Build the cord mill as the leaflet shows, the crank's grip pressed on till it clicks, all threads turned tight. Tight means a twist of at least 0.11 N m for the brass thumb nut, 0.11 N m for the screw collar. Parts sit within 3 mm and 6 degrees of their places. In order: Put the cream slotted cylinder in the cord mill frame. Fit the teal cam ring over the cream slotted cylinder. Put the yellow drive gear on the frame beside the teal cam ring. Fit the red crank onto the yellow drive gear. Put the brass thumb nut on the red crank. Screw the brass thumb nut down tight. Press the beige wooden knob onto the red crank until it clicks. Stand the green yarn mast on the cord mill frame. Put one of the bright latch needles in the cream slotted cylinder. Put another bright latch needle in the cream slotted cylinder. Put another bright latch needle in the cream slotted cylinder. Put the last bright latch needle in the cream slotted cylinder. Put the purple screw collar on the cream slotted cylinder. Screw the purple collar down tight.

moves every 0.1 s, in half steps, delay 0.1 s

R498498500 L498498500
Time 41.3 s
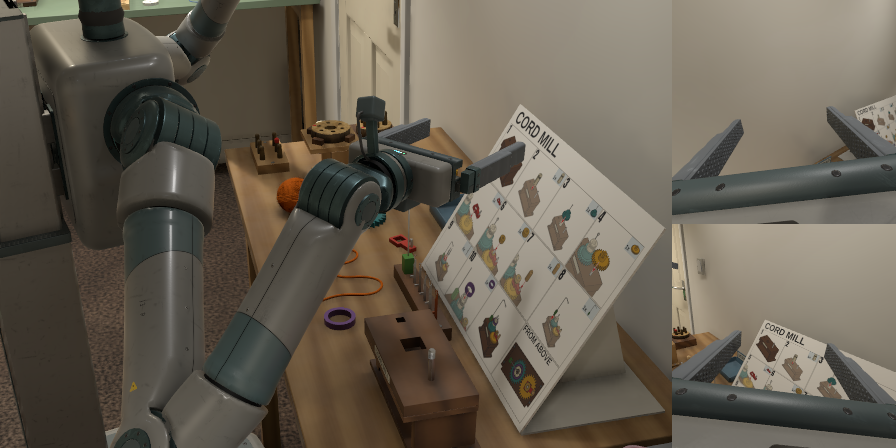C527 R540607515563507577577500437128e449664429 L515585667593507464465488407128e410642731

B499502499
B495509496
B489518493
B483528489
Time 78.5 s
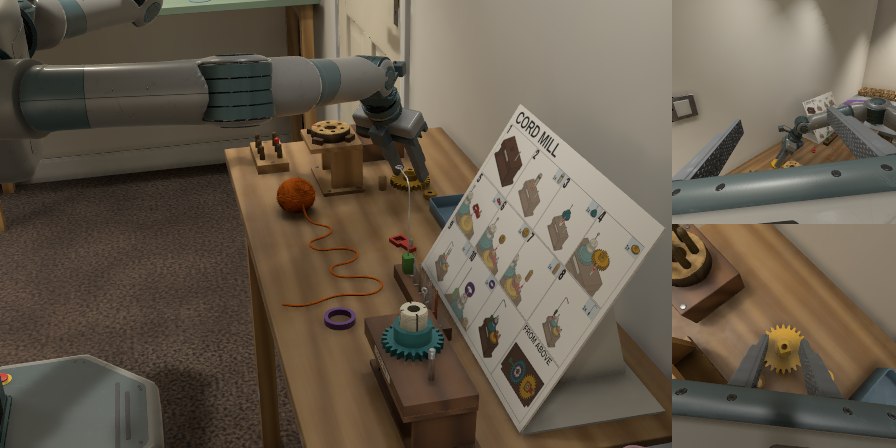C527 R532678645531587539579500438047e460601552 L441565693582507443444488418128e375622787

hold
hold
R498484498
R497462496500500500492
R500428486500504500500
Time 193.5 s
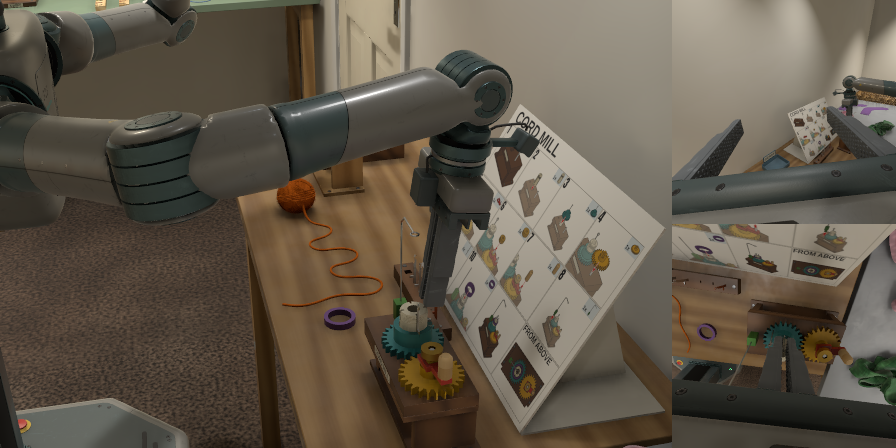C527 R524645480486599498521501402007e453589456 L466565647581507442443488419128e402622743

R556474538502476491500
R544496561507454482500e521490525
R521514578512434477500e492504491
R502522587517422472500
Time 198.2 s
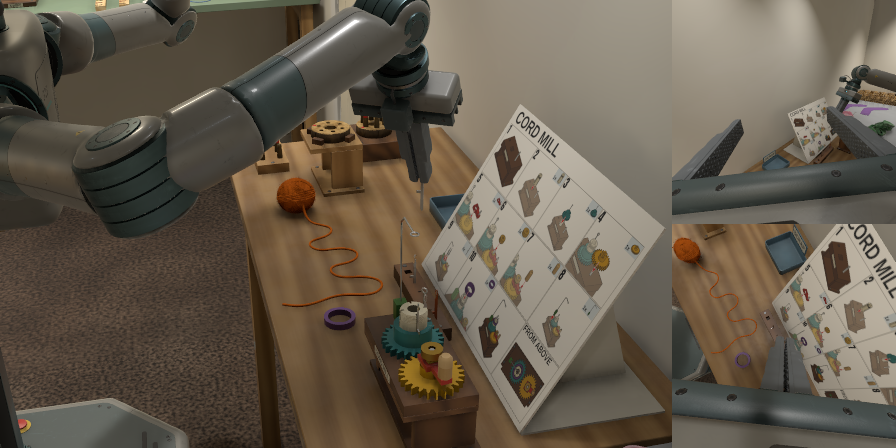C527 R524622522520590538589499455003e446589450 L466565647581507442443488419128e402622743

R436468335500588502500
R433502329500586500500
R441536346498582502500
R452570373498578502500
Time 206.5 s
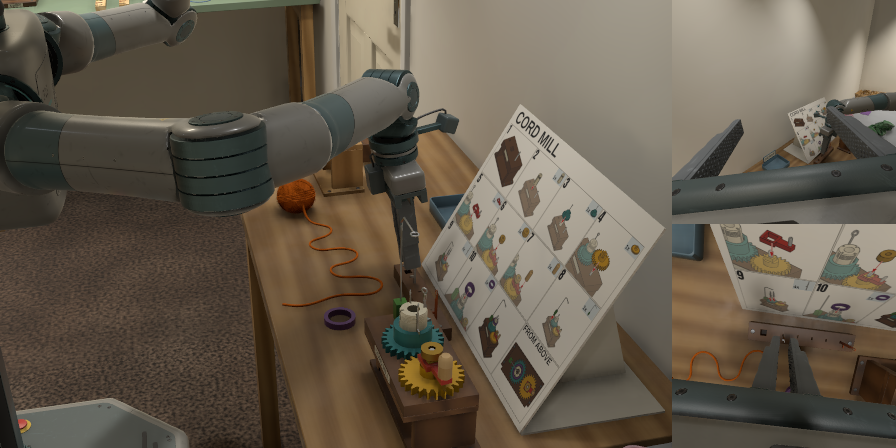C527 R523668541513599503519500402014e465594469 L466565647581507442443488419128e402622743

hold
hold
hold
R498498500500500500486
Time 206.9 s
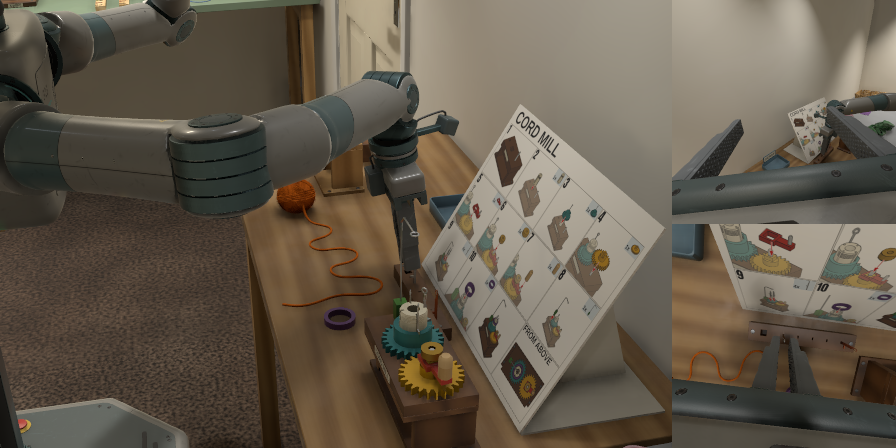C527 R523668541513599503519501402014e465594469 L466565647581507442443488419128e402622743

hold
hold
hold
R498488498
R498468498
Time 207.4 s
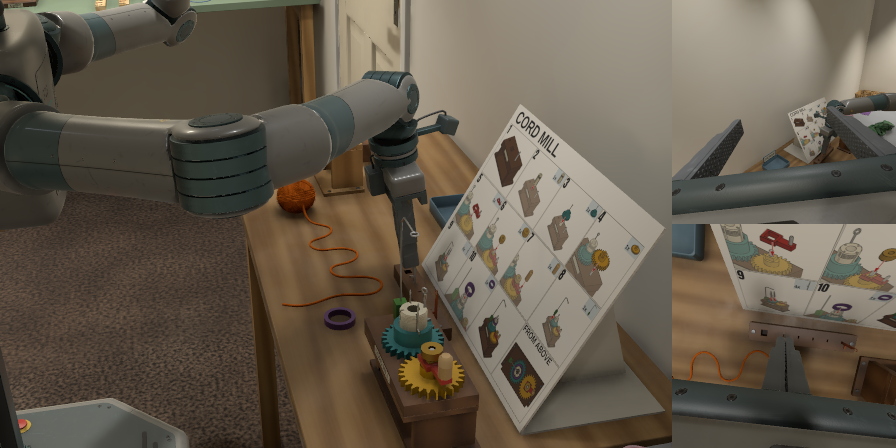C527 R523668541513599503519501402000e465594469 L466565647581507442443488419128e402622743

R488450492
R470440481
R444438453e459476453
R422438421e433482423
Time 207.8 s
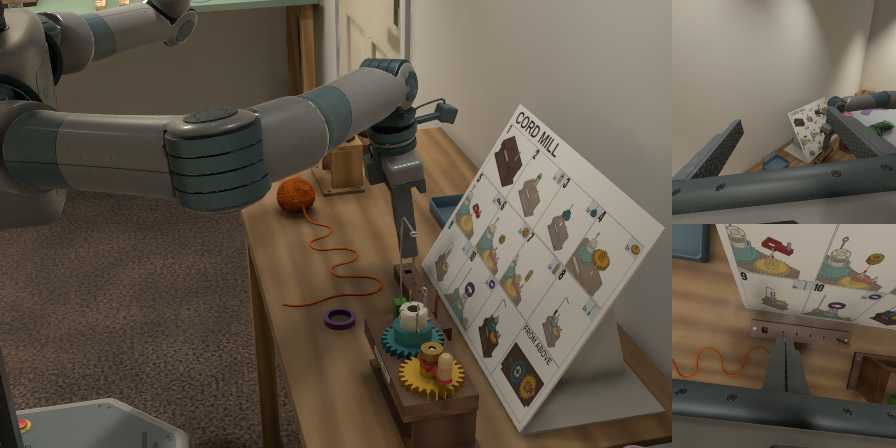C527 R522662540513599503519501402000e464592468 L466565647581507442443488419128e402622743

R415436384e408488401
R422434358
R434432344498498500500
R445432337
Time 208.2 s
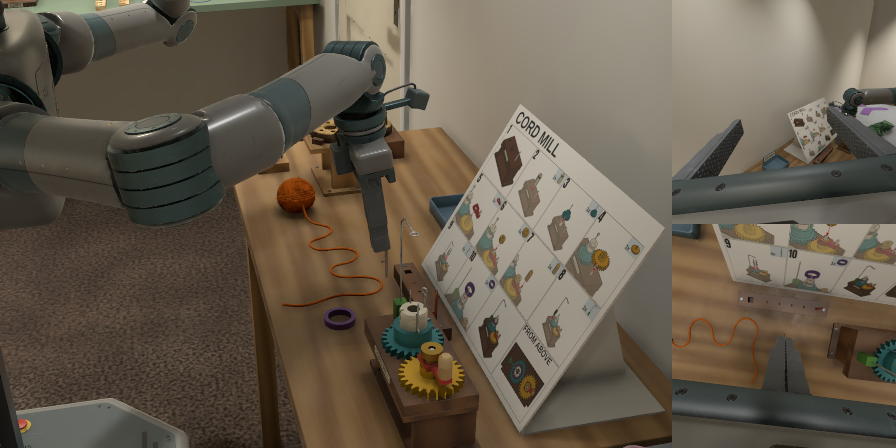C527 R510652525514599503519501402000e450590454 L466565647581507442443488419128e402622743

R452432334
R458430333
R476434340
R503442355e447508469
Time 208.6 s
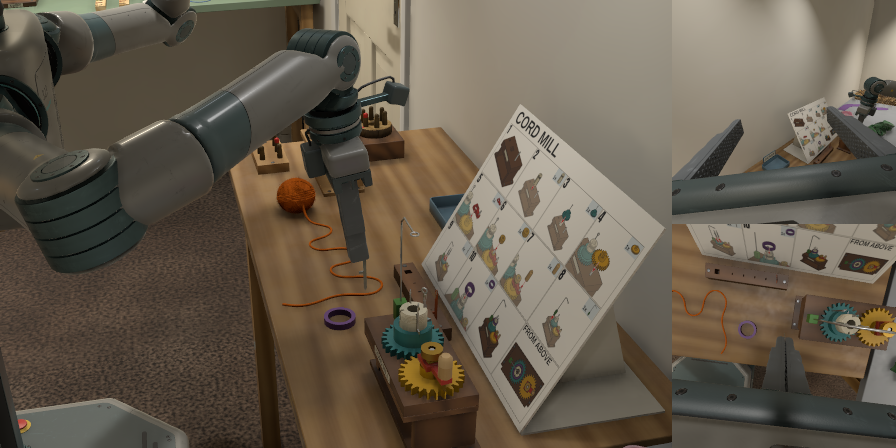C527 R502642499514599503520500402000e433594439 L466565647581507442443488419128e402623743

R533456384
R557472422
R564488460
R561498487498500500500
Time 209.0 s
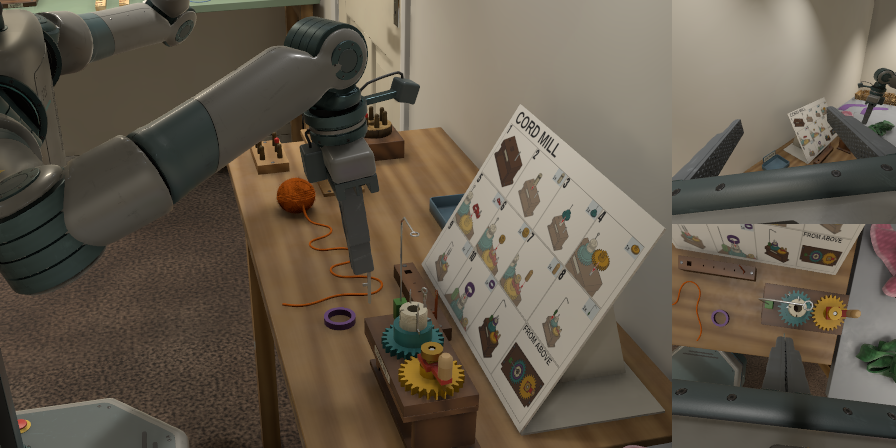C527 R505634479513599504520501402000e427595435 L466565647581507442443488419128e402623743

R545502500
R525500503
R511498502
hold
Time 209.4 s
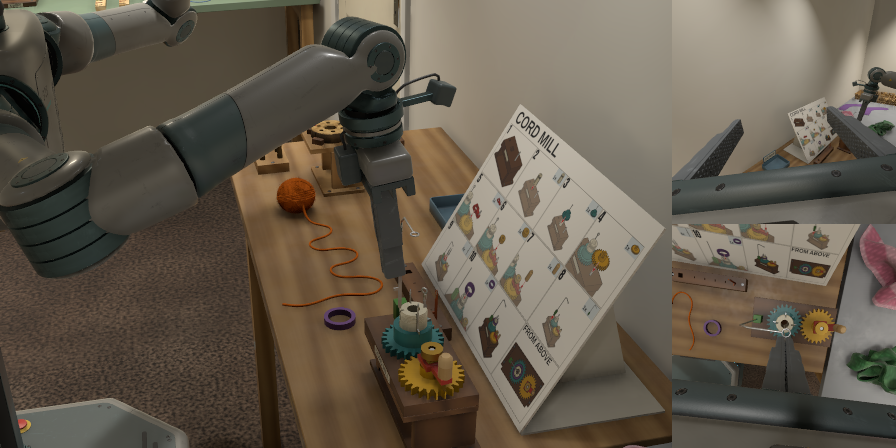C527 R513634477513599503520500402000e432593439 L466565647581507442443488419128e402622743

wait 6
R496496503
hold
hold
hold
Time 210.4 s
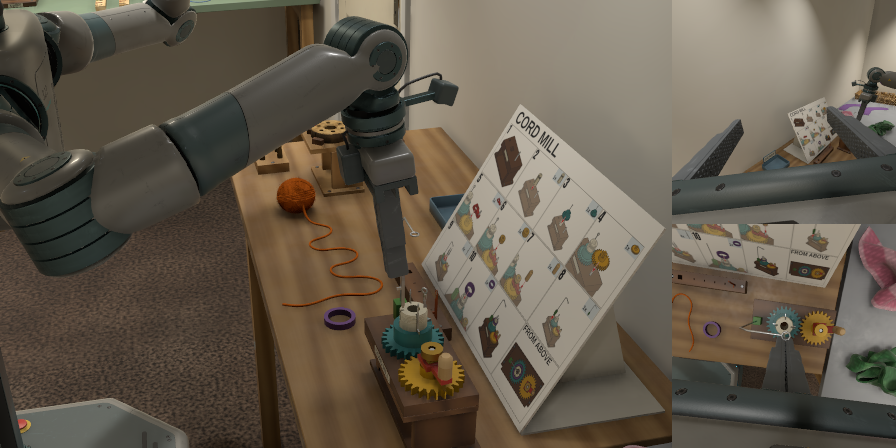C527 R514634477513599503520500402000e432593439 L466565647581507442443488419128e402622743

R496500503500498500500
R496500503500496502500
R496502503
R498504502
R498506500
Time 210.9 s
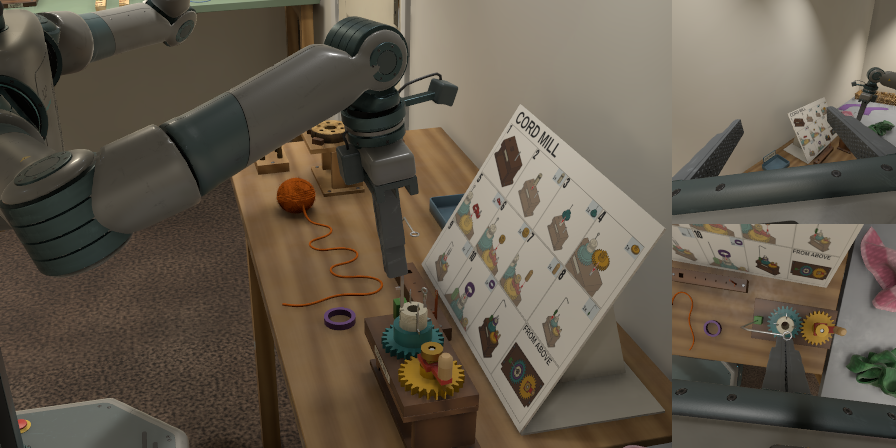C527 R513634478513599503522500402000e432593439 L466565647581507442443488419128e402622743

R498508500
R498506500
hold
hold
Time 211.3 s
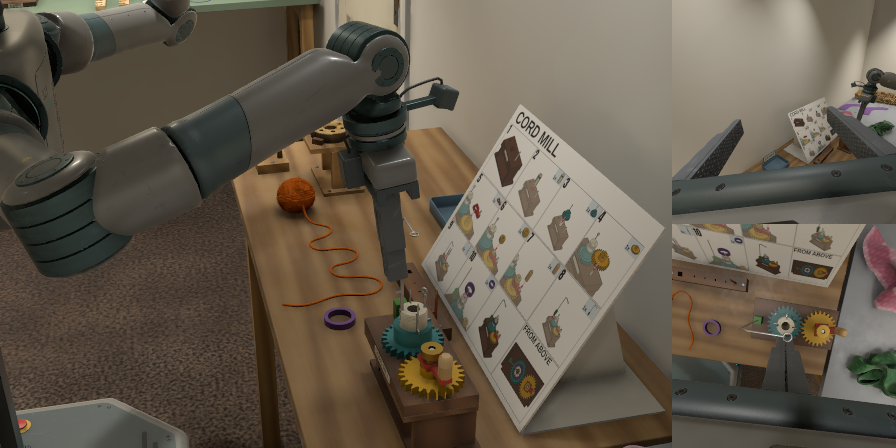C527 R513636478512599503522500402000e432593439 L466565647581507442443488419128e402622743

hold
R496520501498500500500
R496540501
R496560501
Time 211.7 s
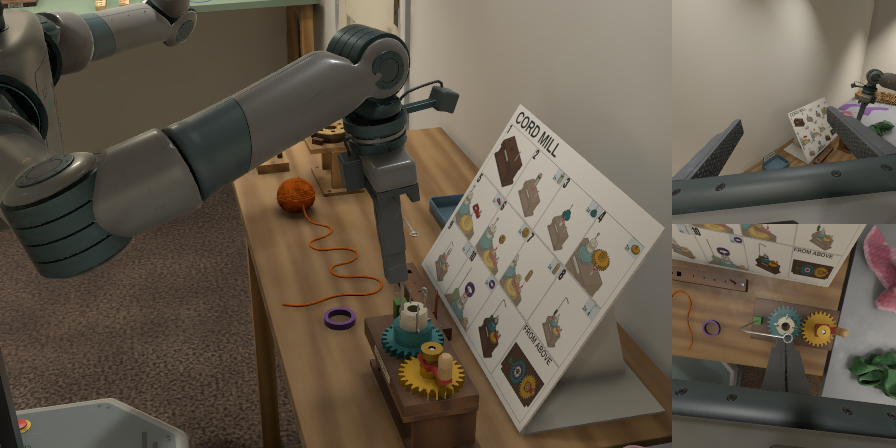C527 R513637478512599503522500402000e432593439 L466565647581507442443488419128e402622743

R498562500
R498546500
hold
hold
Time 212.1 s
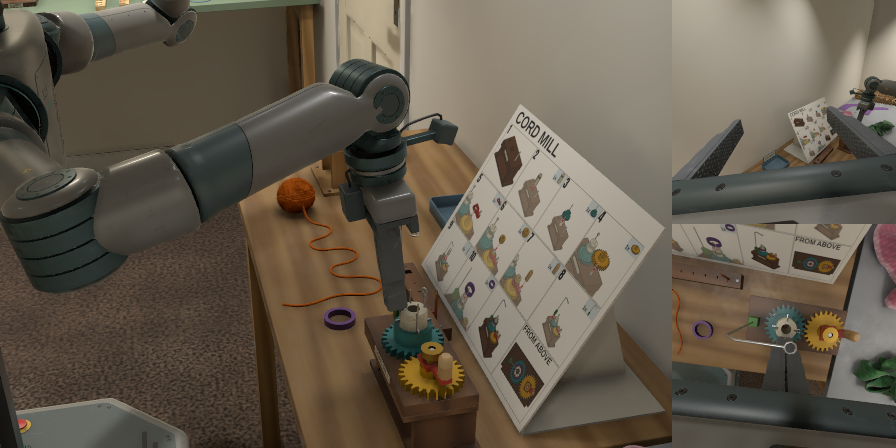C527 R513647478512599502522500402000e431597438 L466565647581507442443488419128e402622743

hold
hold
R498498500500500498540
R498498500500500498540
R498498500500500500540
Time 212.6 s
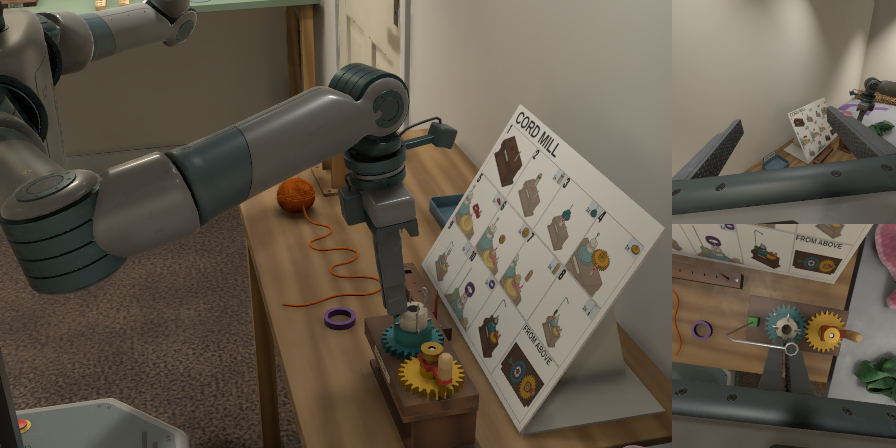C527 R513647478512599502522500402021e431597438 L466565647581507442443488419128e402622743

R498496500500500500526
hold
hold
R496486501
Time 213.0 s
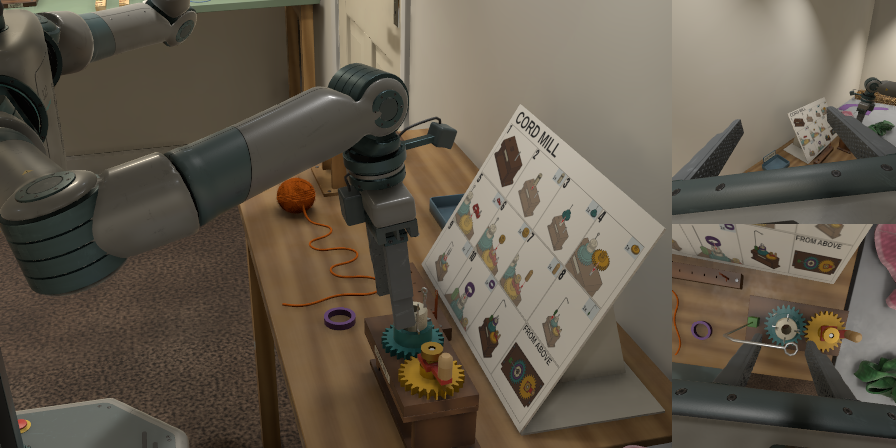C527 R513647478512599502522500402066e431597438 L466565647581507442443488419128e402622743

R492468500
R474460503
R443466509498496502500
R426498538499490504500e475500486
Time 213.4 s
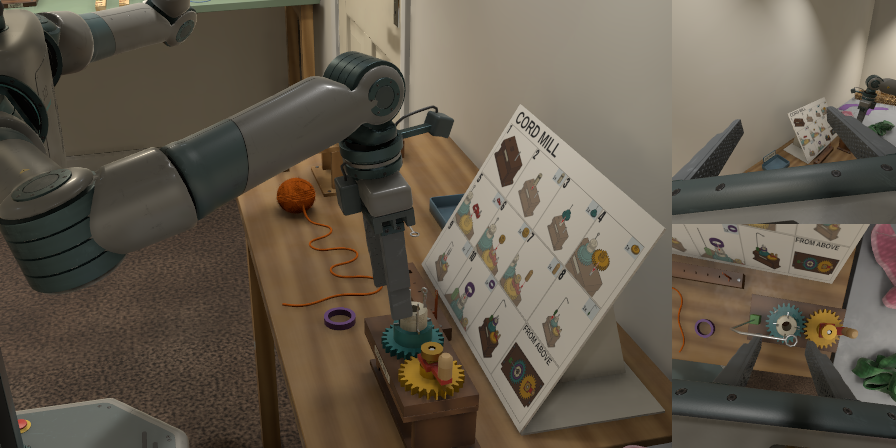C527 R512643478512599502522499402066e431597437 L466565647581507442443488419128e402622743

R432538580497480507500
R448570622498474509500
R458590646496468511500
R462596654496468513500
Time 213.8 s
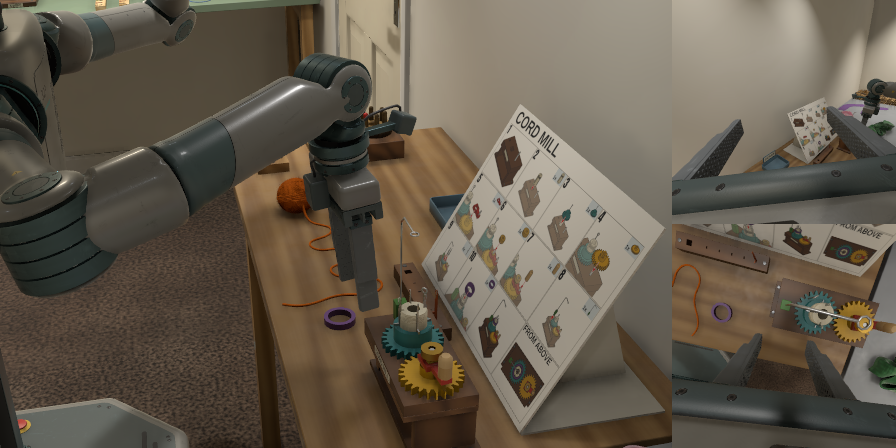C527 R502649490509600502532499405066e429597436 L465565647581507442443488419128e402622743

R460598654498466513500e584494557
R463594641498470511500
R468590622498474509500
R476580590499480506500
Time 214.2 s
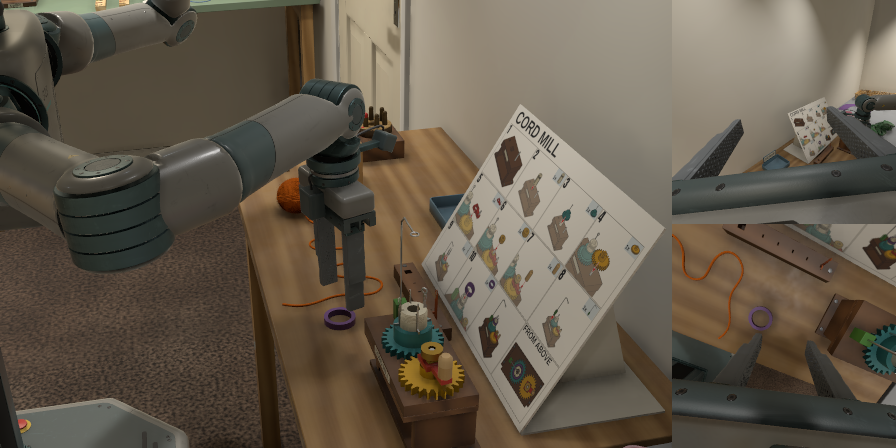C527 R496664514502600500548499412066e441596445 L466565647581507442443488419128e402622743

R484570554
R492550524
R495528507
hold
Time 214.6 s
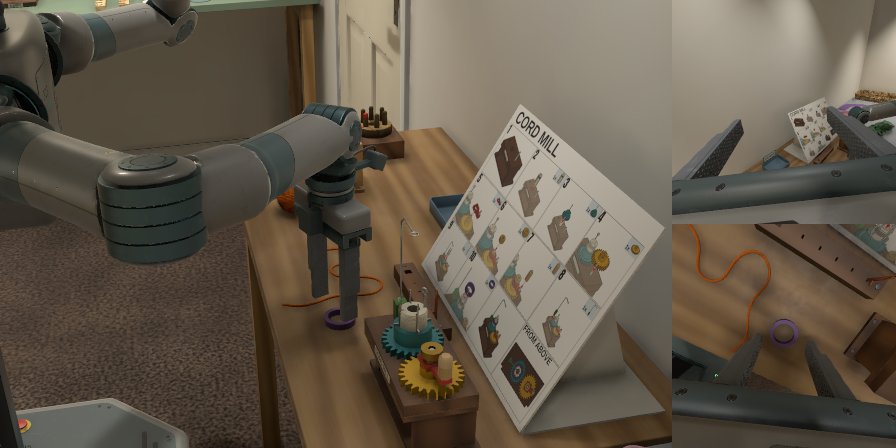C527 R494675523500600500554500416066e449598451 L466565647581507442443488419128e402622743

hold
hold
hold
R500512502
R500524502
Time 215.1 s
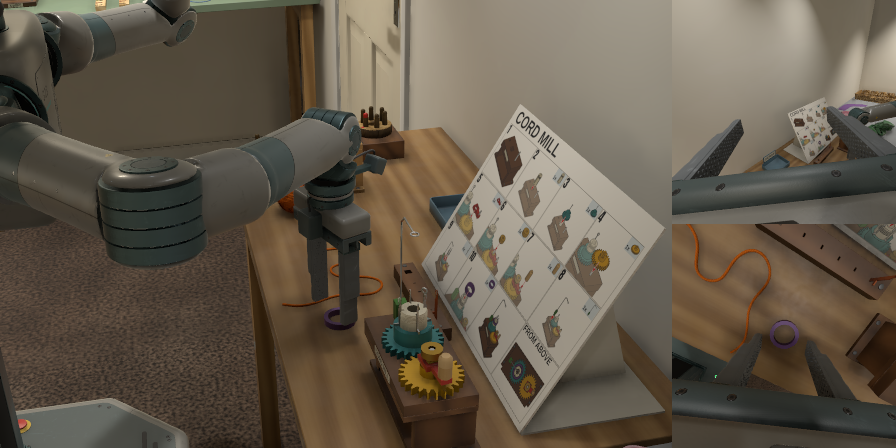C527 R494676523500600500554500416066e449599451 L466565647581507442443488419128e402622743

R500534502500498500500
R498530502
R498520500
hold
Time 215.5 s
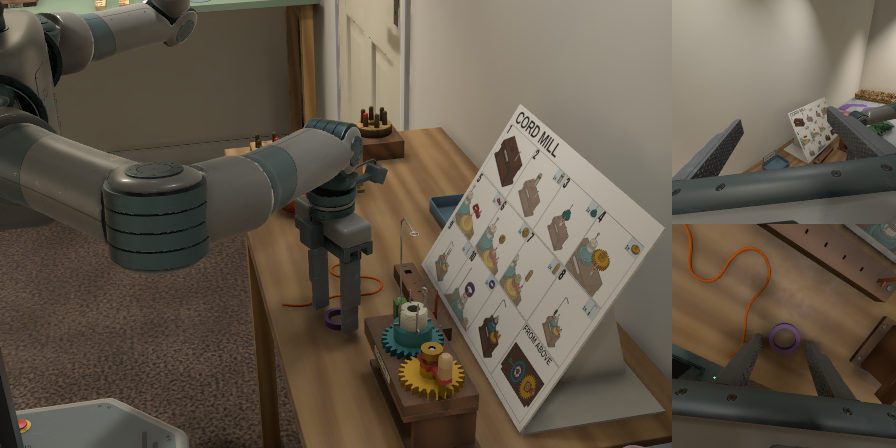C527 R494681523500600500555500416066e450601451 L466565647581507442443488419128e402622743

hold
hold
hold
R498498500500500500471
hold
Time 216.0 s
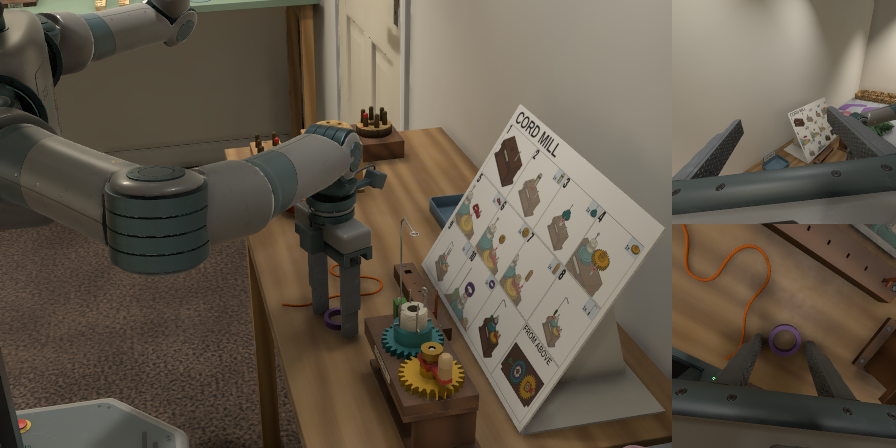C527 R494682523500600500555500416066e450601451 L466565647581507442443488419128e402622743

hold
hold
R500486500
R500464498
R500428492500498500500e491470496
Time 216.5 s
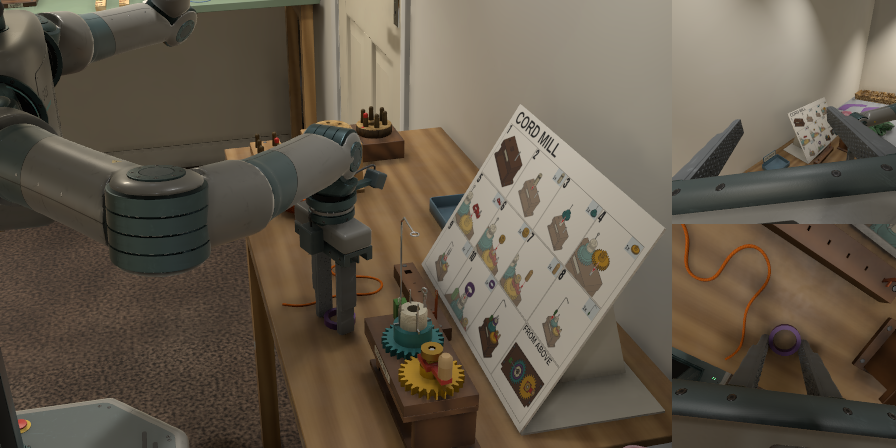C527 R494682523500600500555500416046e450601451 L466565647581507442443488419128e402622743

R500390480500494500500e482456491
R500364457500490500500
R503354430500486500500
R505364399498486500500
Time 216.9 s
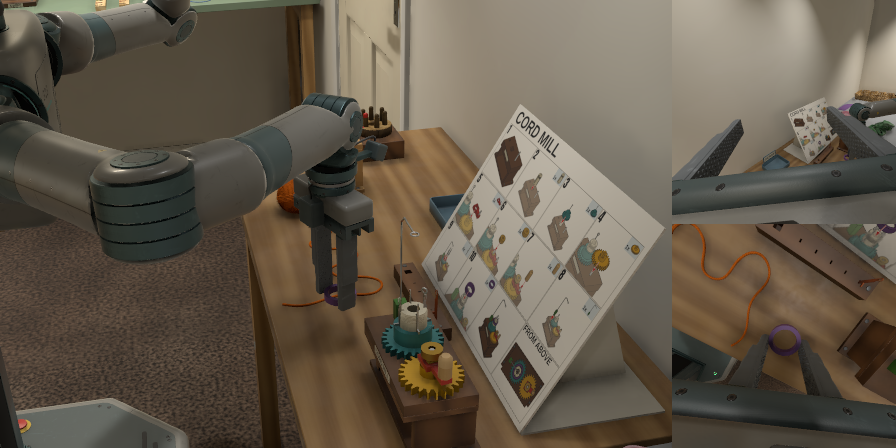C527 R495668521500600500557500418046e447596449 L466565647581507442443488419128e402622743

R509386372498484500500
R508408350498484500500
R510426337498484500500e432510454
R511438333498484500500e435508459
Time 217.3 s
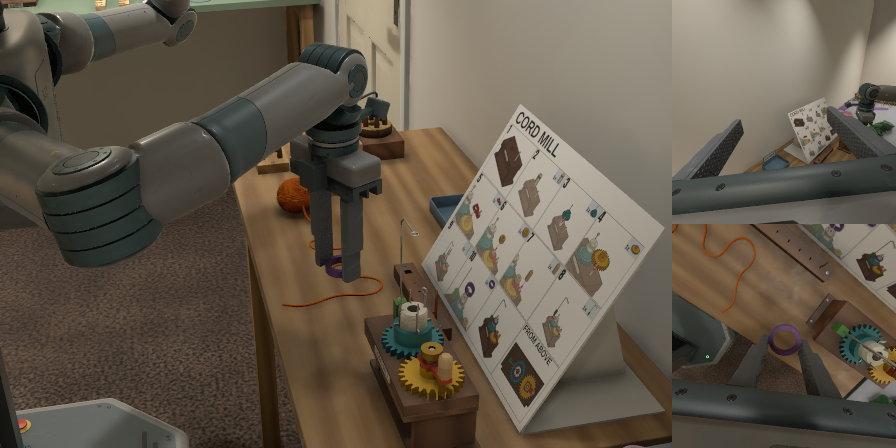C527 R496648503500600500564500423046e437594442 L466565647581507442443488419128e402622743

R511450333498484500500
R527466361498478500500
R554484406498468500500
R577500455498456500500
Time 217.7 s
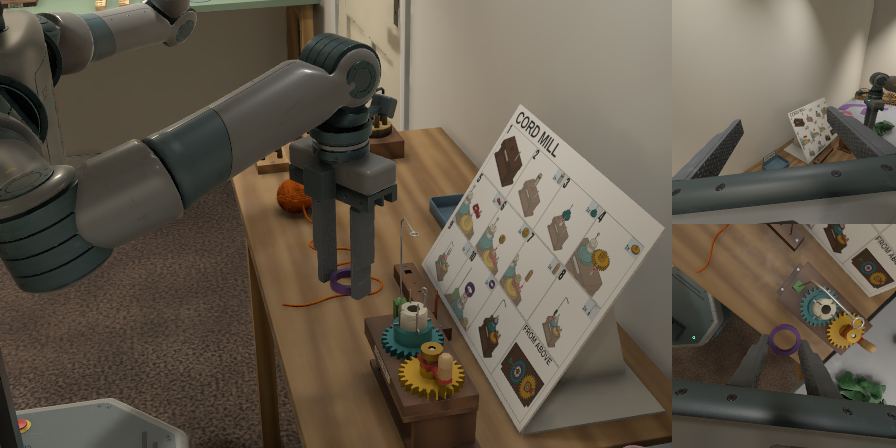C527 R498639477500600501571501429046e427596436 L466565647581507442443488419128e402623743

R588508492496446499500
R579510512498434498500
R565508522498424498500
R548508526498416498500
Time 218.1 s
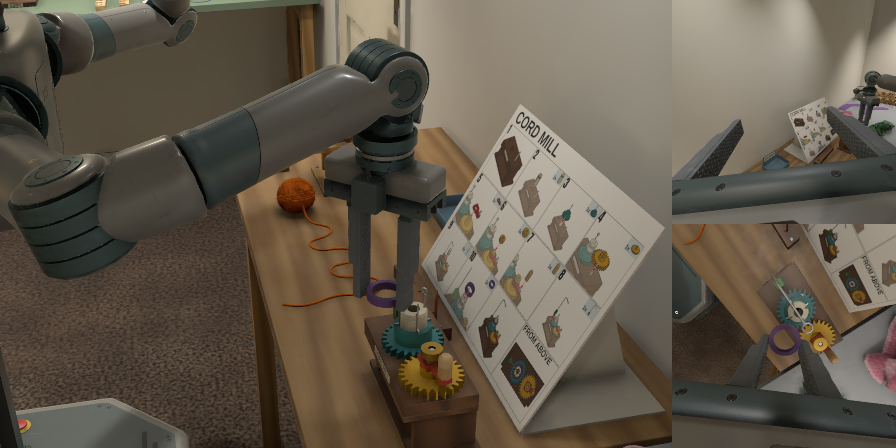C527 R511640472499600500587501451046e435594440 L466565647581507442443488419128e402623743

R537506526497412496500e533488526
R524504522495412493500
R515500517490412490500
R507500513485418486500
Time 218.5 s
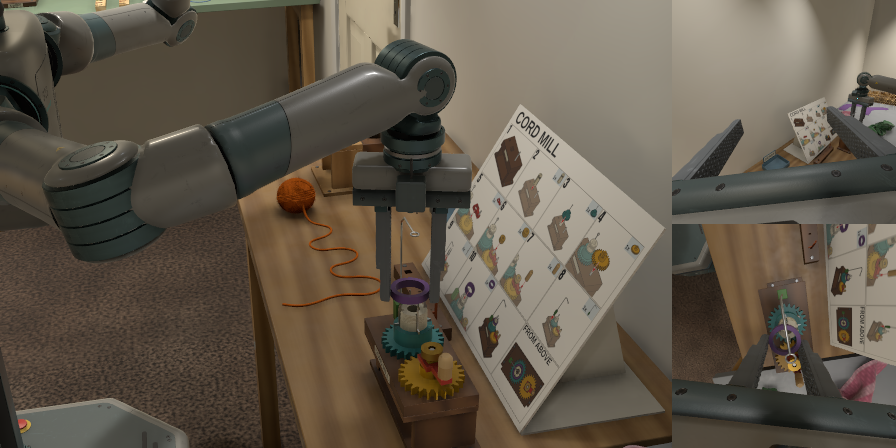C527 R518641475500600499600500495046e440592445 L466565647581507442443488419128e402622743

R502500510485428486500
R499500506488442488500
R499498506490456492500
R499498504493470493500
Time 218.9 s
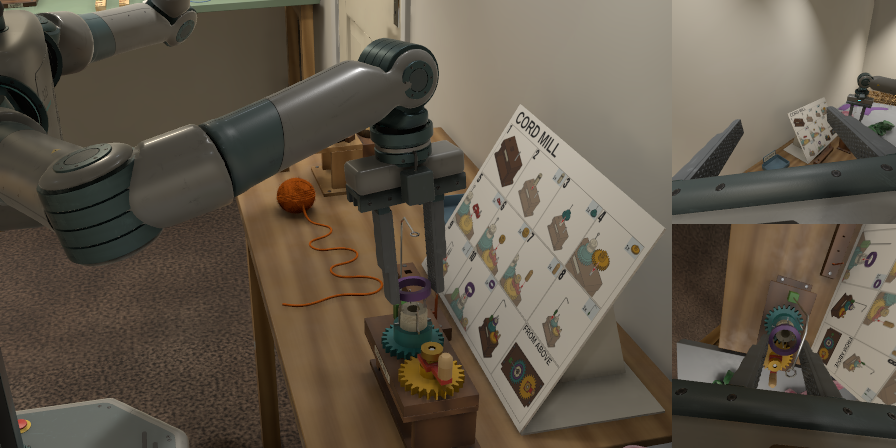C527 R519642477509599493593494537046e439593443 L466565647581507442443488419128e402622743

hold
hold
hold
hold
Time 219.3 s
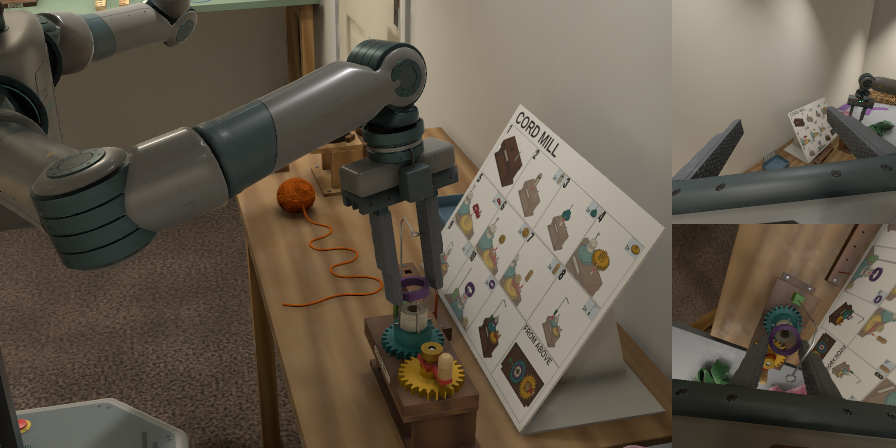C527 R519642477513599492587493549046e438593442 L466565647581507442443488419128e402622743

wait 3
R496502501
R496506501
R500506500
R504504497
R507500497
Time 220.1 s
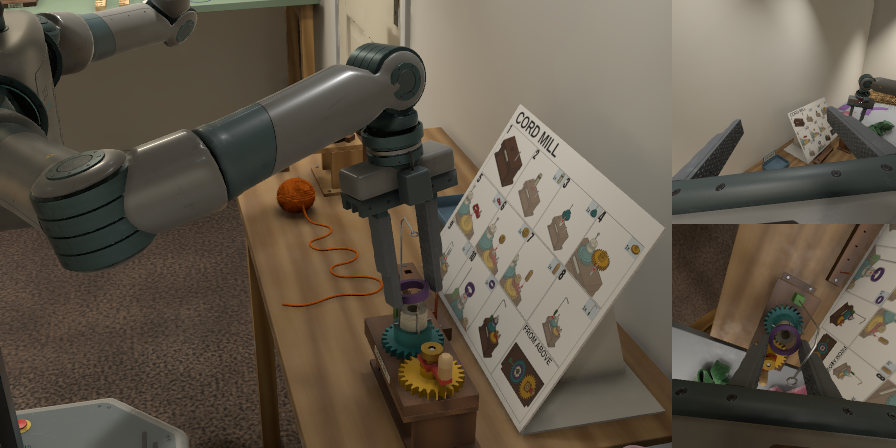C527 R519643477513599491587493549046e438594442 L466565647581507442443488419128e402622743

R507498495
R506498497
R502500498
R498504500500498500500
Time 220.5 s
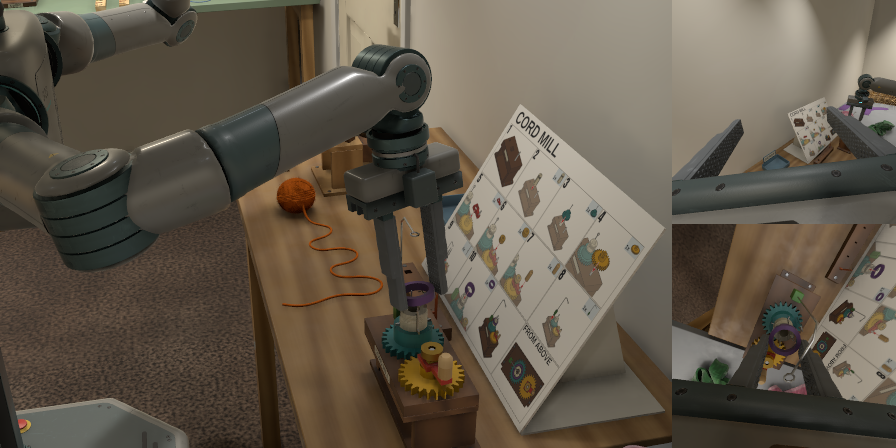C527 R520643477513599492587493548046e438594443 L466565647581507442443488419128e402622743

R498506500500496502500
R496506503504488509500
R496504503509478517500
R497504505512470522500
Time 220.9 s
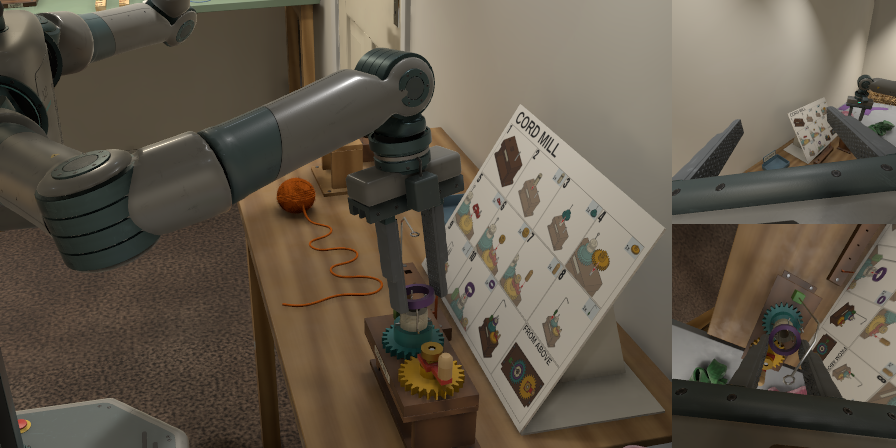C527 R520644477511599493586494551046e439594443 L466565647581507442443488419128e402622743

R497502505512470522500
R497500505509478515500
R496498503503488507500
hold
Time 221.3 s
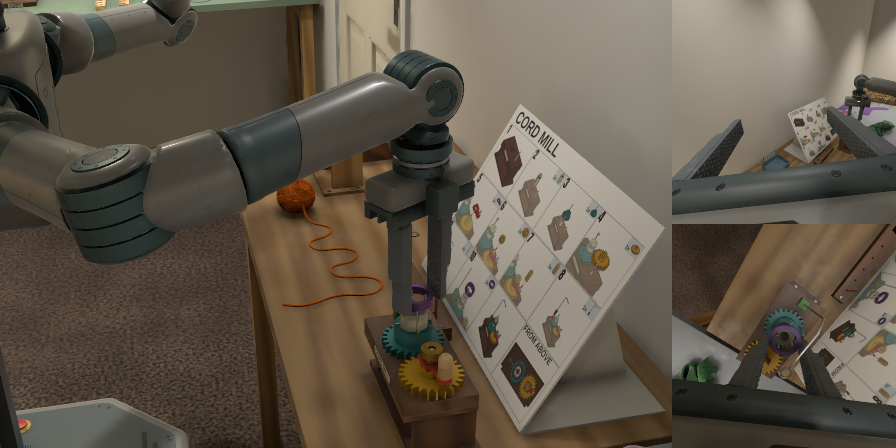C527 R520645477500600500577500563046e442594446 L466565647581507442443488419128e402622743

hold
hold
hold
R498508502
R498518502500498502500e505500503
